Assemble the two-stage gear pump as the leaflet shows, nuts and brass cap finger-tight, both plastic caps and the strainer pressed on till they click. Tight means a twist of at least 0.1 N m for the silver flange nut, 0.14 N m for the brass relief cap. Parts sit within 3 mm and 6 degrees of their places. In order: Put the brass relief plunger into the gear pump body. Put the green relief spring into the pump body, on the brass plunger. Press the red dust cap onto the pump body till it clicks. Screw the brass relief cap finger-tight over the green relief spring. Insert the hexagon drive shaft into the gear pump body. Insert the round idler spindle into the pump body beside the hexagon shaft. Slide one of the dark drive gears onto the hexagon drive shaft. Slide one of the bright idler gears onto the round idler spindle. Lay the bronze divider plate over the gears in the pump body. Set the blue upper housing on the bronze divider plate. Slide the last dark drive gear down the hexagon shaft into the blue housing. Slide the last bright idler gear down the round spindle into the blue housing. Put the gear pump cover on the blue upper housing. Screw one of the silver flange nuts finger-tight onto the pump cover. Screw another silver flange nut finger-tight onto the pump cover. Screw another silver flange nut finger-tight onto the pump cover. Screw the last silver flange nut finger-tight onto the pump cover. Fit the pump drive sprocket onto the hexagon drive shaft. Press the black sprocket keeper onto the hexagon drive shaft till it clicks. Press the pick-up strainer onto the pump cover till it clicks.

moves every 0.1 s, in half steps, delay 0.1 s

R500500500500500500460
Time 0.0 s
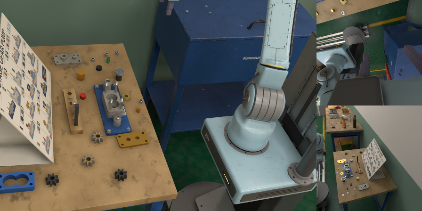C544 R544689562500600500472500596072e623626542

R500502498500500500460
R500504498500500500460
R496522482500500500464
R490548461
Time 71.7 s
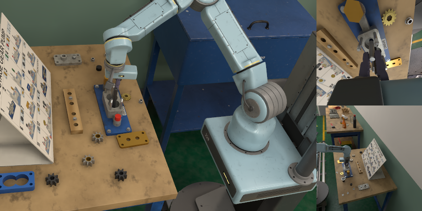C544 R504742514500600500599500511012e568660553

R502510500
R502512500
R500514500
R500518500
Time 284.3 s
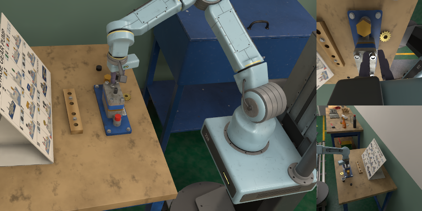C544 R506741522501600500586499550015e572661558

R502500500
hold
R500500500500500500500
hold
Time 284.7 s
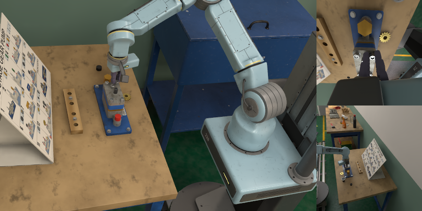C544 R506741522501600500585499552012e573661558

R502500502500524500500
R502500504500560500500
R504500504500584500500e503484490
R504500504500596500500
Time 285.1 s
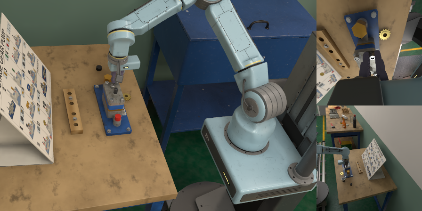C544 R506741522501600500597499526012e573660557

R504500504500600500500
R504500502500600500500e504474478
R504500500500600500500e501460464
R504502500500602500500e500454454
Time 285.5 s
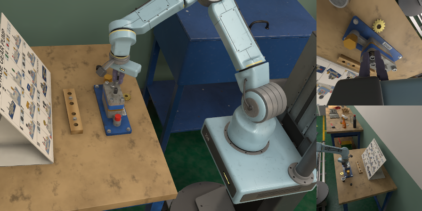C544 R507741523501600500589499454012e574655554

R504502498500600500500e498448440
R502502498500582500500e497460447
R500500498500558500500
R500500498500544500500
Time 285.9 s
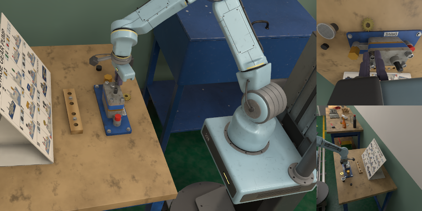C544 R509741523501600500546499411012e574646544

R500502498500540500500e496486478
R500502498500538500500e491470447
R498502500500534500500e489464429
R498498502498528500510e491476443
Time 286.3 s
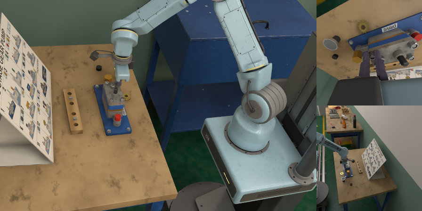C544 R509741523501600499513499401012e573641537

R498498502498516500507
hold
R500500500
R498502500502492500500
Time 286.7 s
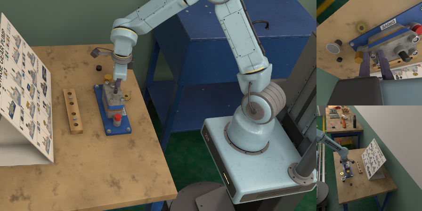C544 R509741523501600498503498400019e572638530

R498504502502472500500
R495502506502448500500e501516532
R493500505502420500500
R492500503500402500500e502528548
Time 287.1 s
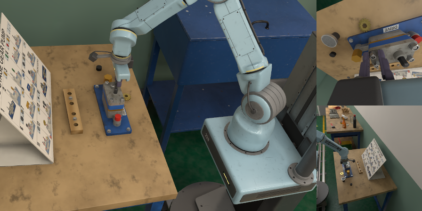C544 R508741524501600500530500405019e572640533

R490502497500392500500e503548571
R490502497500390500500e504568591
R492500497500394500500e502580591
R492498495500398500500e498572570
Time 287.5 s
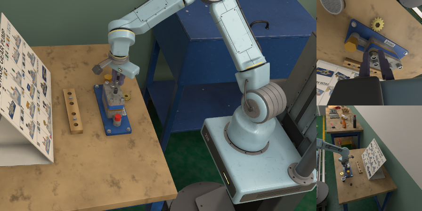C544 R506741523501600500590499456019e573650547

R495500493500400500500e494546538
R495502489500398500500
R499502492500412500500
R502500496500434500500
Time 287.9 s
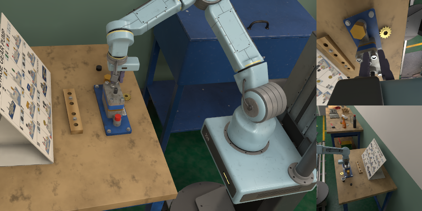C544 R505741522501600501596499529019e572660557

R506500499500460500481
R504500500500482500500
hold
hold
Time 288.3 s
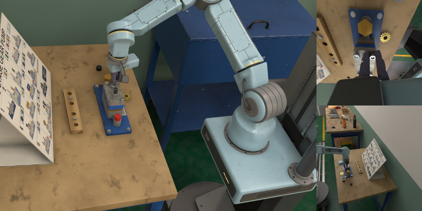C544 R506741522501600500585499553013e573661558

hold
R500500500
R500500502500520500500
R502500504500552500500
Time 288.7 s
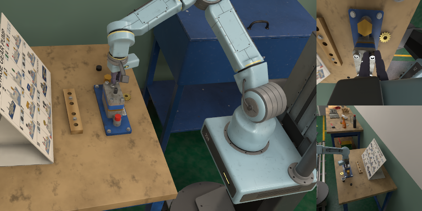C544 R506741522501600500586499551012e573661558

R502500504500580500500
R504500504500594500500e503482486
R504500504500600500500
R506500505500600498500e504476482
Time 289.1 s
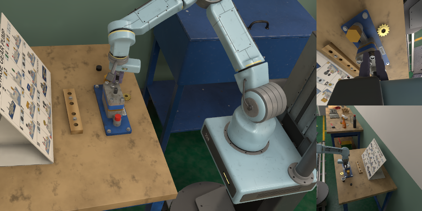C544 R507741523501600500600499493012e573658556

R506500503500600498500e503466470
R506500501500602500500e502456456
R506502499500602500500e499448442
R504500498500586500500e497454445
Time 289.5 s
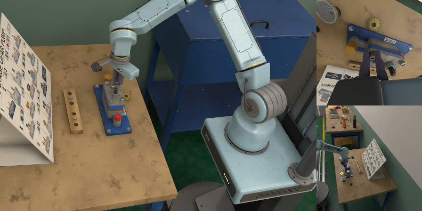C544 R508741523501600500567499426012e574651550

R502500500500560500500
R500500500500544500500
R500500498500538500500
R500502498500538500500e494476455
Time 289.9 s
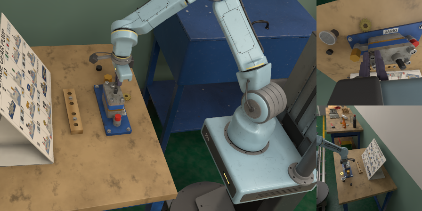C544 R509741523501600500529499404012e574645542

R500502498500536500500e489462425
R498498502500530500500e490468435
R498498502498518500500
hold
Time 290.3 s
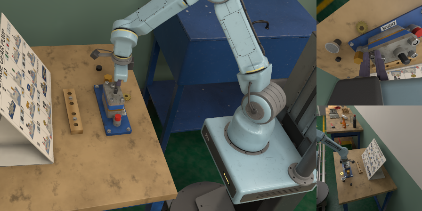C544 R509741523501600499505499400012e572639531

hold
R496498504500500500510
R496498504500500500507
R500500500
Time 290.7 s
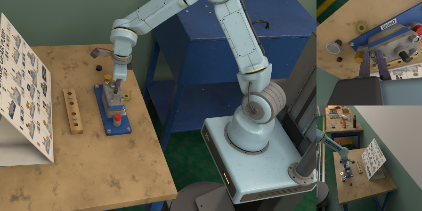C544 R509741524501600499503499400019e572638530

hold
R500500500500496500500
R498502502502480500500
R498504504502456502500e502512522
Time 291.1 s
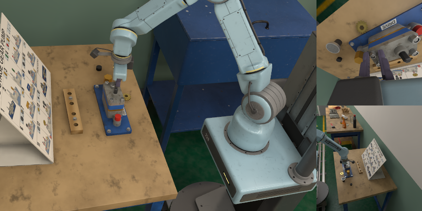C544 R509741523501600499506499400019e572639531

R494502503500428502500
R492500503500406500500e502528548
R490500499500394498500e503548573
R492502499500390500500e504568591
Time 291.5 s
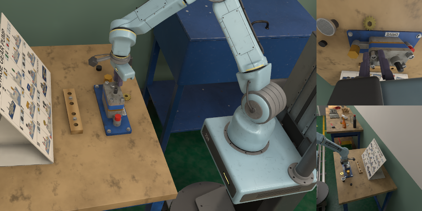C544 R507741524501600500560499420019e572642537

R492500499500392500500e503580593
R490498495500396500500e497574572
R493500493500398500500e494546538
R497502490500400500500e495520512
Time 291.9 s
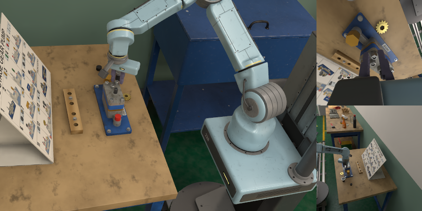C544 R506741523501600500599499487019e573658555

R499502490500406500500
R501502494500426500500
R504500498500450500481
R504500500500476500500
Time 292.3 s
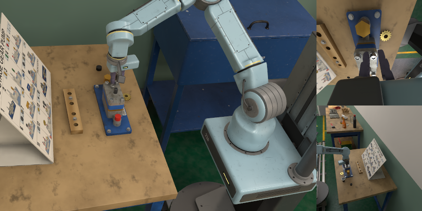C544 R505742522501600500590499543019e572661557

hold
hold
hold
hold
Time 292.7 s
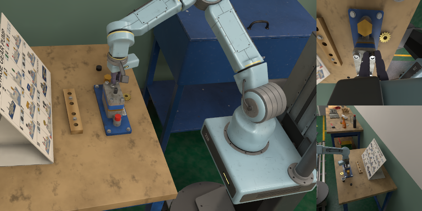C544 R506741522501600500585499553012e573661557

R500500500500510500500
R502500502500542500500
R502500504500572500500
R504500504500592500500e503482488
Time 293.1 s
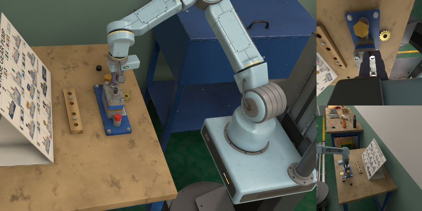C544 R506741522501600500594499534012e573660557

R504500504500600500500
R504500504500602500500e504474480
R506500503500600500500e503468472
R506500501500602500500e501462464
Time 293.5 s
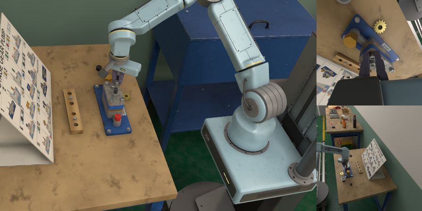C544 R507741523501600500592499462012e574656554

R506500501500602500500e500458458
R504500500500590500500e498458452
R502500500500568500500
R500500500500548500500
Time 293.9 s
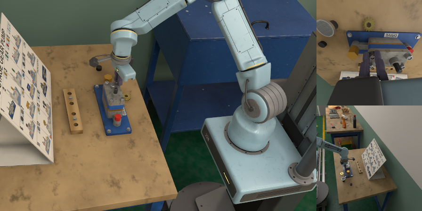C544 R509741523501600500546499411012e574647546

R500500498500540500500e498488480
R500502498500540500500e492472451
R500502498500538500500e489460427
R500498500500532498510e490468433
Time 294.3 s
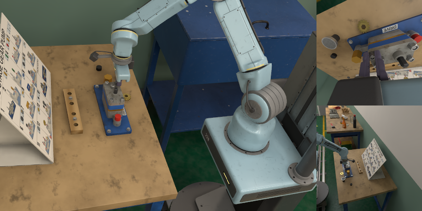C544 R509741523501600499516499401012e573643539

R498498502498522498507e494484461
hold
R500498502
hold
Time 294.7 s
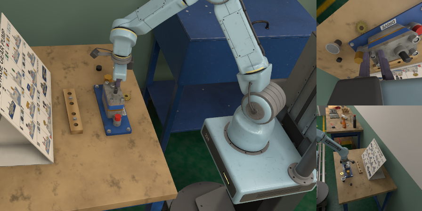C544 R509741523501600498503498400019e572639530

R500502502502484502500
R498504504502462502500e502510524
R494504503502434500500
R492502503500410500500e502526544
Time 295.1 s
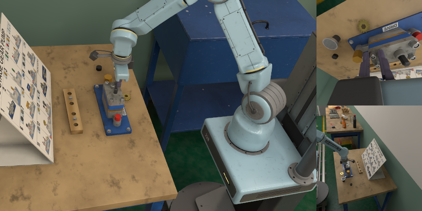C544 R509741524501600499523499403019e572639532

R490500499500396500500e506544569
R492500499500390500500e505566593
R492500497500392500500e503578595
R490498495500396500500e499576576
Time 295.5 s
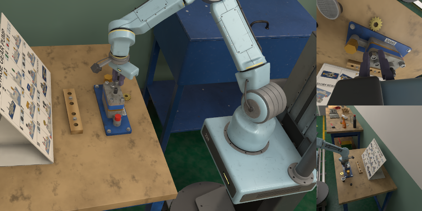C544 R507742524501600500585499447019e573649546

R492500495500398500500e496552544
R495502491500400500500e495524516
R497500490500402500500e494510503
R501500494500422500500
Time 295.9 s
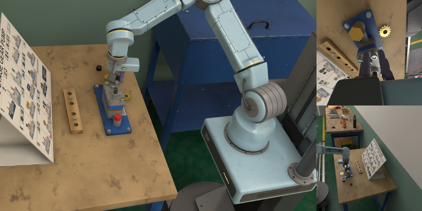C544 R505741522501600500598499520019e572660557

R504500498500446500481
R504500498500470500500
hold
R502500500
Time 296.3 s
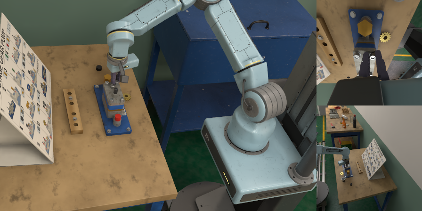C544 R506741522501600500585499553013e572661558

hold
hold
R500500500500506500500
R502500502500536500500
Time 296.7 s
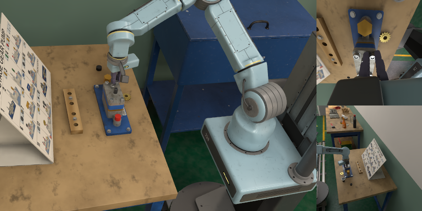C544 R506741522501600500585499552012e572661558

R502500504500568500500
R504500504500588500500e503484488
R504500504500596500500
R504500504500602500500
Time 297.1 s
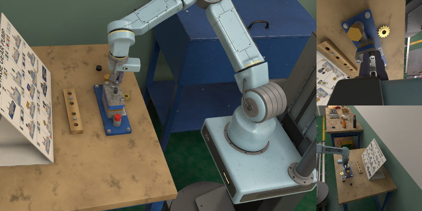C544 R506741523501600500600499503012e573659556

R506502503500602500500e503468472
R506502501500602500500e502460462
R504502500500600500500e500458458
R504502498500596500500e499456450
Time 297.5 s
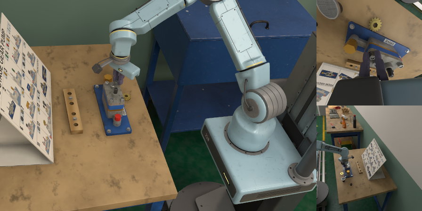C544 R508741523501600500574499433012e574652551

R502502498500574500500
R500502498500550500500
R500502500500540500500e498488482
R500502498500538500500e494476461
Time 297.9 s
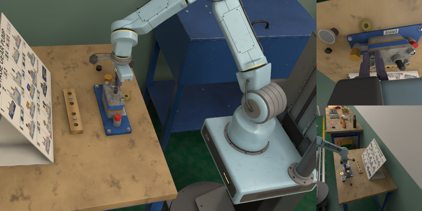C544 R509741523501600500533499405012e574646544

R500502498500538500500e488462433
R500502500500534500500e487464426
R498500500500522500500e491478449
R498500502500510500500
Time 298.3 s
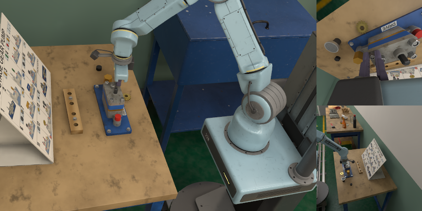C544 R509741523501600499507499400012e572639532

hold
hold
R496500502500498500510
R496500502500498500507
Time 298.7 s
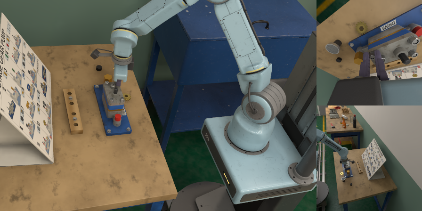C544 R509741523501600499504499400012e572638530

R498500502
hold
R500500502500492500500
R495500506500472500500e502510520
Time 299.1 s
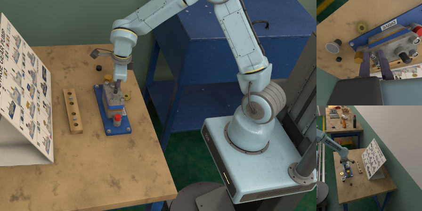C544 R509741523501600499506499400019e572638530

R493500505500446500500e504522541
R490500503500422500500e503530553
R488500499500408500500e501536554
R490500495500406500500e500534548
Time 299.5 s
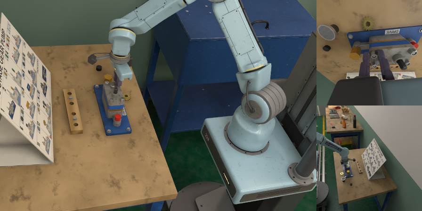C544 R507741524501600499549499413019e572642537

R495500493500418502500
R499500492500440502500
R501500494500462500481
R500500496
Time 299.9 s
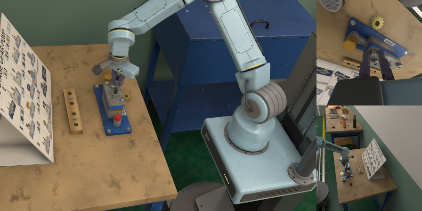C544 R506741523501600500587499451019e572648544

hold
R500500502500500500500
hold
hold
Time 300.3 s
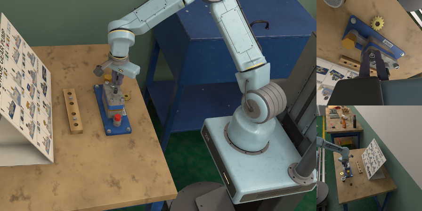C544 R507741522501600500589499455012e572648545

R500500502500518500500
R500502504500550500500
R502502504500576500500
R502502504500590498500
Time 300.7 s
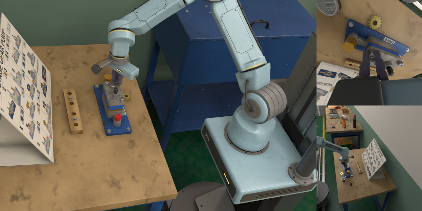C544 R507741522501600499576499435012e572647544

R502502504500584498500
R500502504500562500500
R500502502500538500500
R500502502500520500500
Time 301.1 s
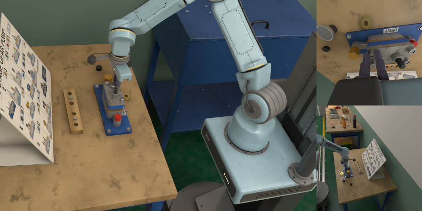C544 R507741523501600499536499407012e573645541

hold
hold
R500502502500502500510
R500502502500502500506
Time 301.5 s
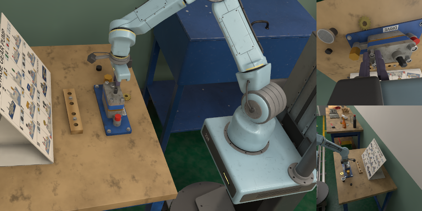C544 R507741523501600499531499405013e573644540

R500500500
hold
hold
hold
R500482502
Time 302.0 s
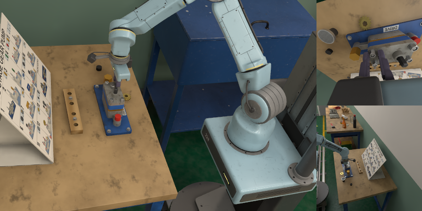C544 R507741523501600499531499405019e573644540

R500462504
R500450502
R502452504500500500528
R513480513500498500500
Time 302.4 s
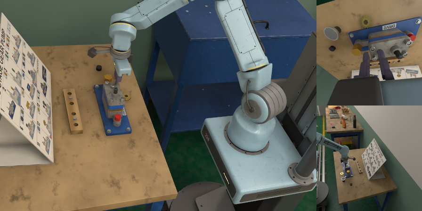C544 R507734524501600499531499405019e575641539

R526516526502494500500
R537558538502494500500
R537584538500494500500
R528592527500494500500
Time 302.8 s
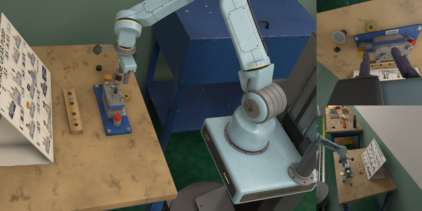C544 R512737529501600500534500406047e579641542

R515586513
R506564505
R502544502
R502522500
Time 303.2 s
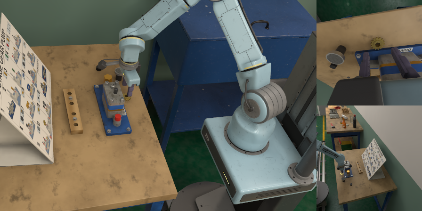C544 R516755532501600500536500407047e574648547

R500510500
hold
hold
hold
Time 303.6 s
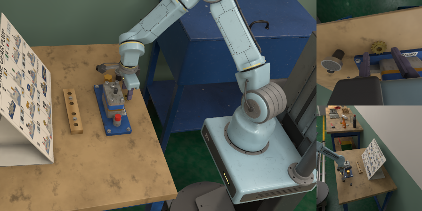C544 R516758533501600500536500407047e573650548

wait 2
R500504498
R502508498
R502516498
R500520498
